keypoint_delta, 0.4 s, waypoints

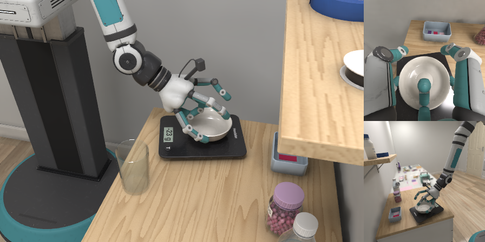R 68 543 705, 77 63 -12, -59 63 -51, 85, tips 0 -65 147, 63 -20 147, 39 52 149, 12 -17 93, -62 -21 149. Camera 614, -1 62 79, 100 1 0

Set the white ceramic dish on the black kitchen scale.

R500500500503497502497502498t500499500i500499500m504505500r500500501l494498500
